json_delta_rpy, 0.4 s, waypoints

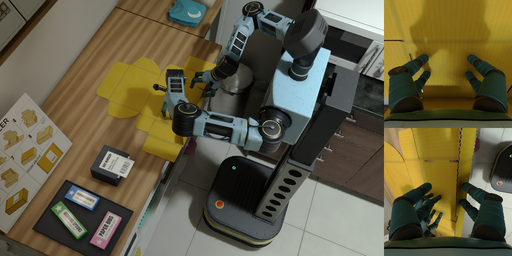R 397 -68 81, 42 1 -91, -91 0 -42, 53, tips 19 -37 131, 19 32 131, -19 32 131, -19 -38 131. L 482 42 16, 1 0 -100, 1 -100 0, 70, tips 19 43 131, 19 -43 131, -19 -44 130, -19 44 131. Base. Camera 132 992 1520, 13 -51 -85, -92 -38 8

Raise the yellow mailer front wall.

{"right": {"position": {"x": -40.5, "y": -1.4, "z": -2.0}, "rotation": {"roll": -0.2, "pitch": 0.2, "yaw": 0.0}, "grip": 0.51, "thumb": {"thumb_x": 0.0, "thumb_y": -0.2, "thumb_z": 0.0}, "index": {"index_x": 0.0, "index_y": 4.0, "index_z": 0.0}, "middle": {"middle_x": 0.0, "middle_y": 4.1, "middle_z": 0.0}, "ring": {"ring_x": 0.0, "ring_y": 0.3, "ring_z": 0.0}}, "left": {"position": {"x": -0.5, "y": 2.3, "z": -10.0}, "rotation": {"roll": 0.3, "pitch": 0.3, "yaw": -0.1}, "grip": 0.63, "thumb": {"thumb_x": 0.0, "thumb_y": 1.0, "thumb_z": 0.1}, "index": {"index_x": 0.0, "index_y": 0.0, "index_z": 1.0}, "middle": {"middle_x": 0.0, "middle_y": 1.1, "middle_z": 0.3}, "ring": {"ring_x": 0.0, "ring_y": -1.0, "ring_z": 0.2}}, "base": {"forward": 0.5, "left": -0.6, "turn_left": 0.0}}
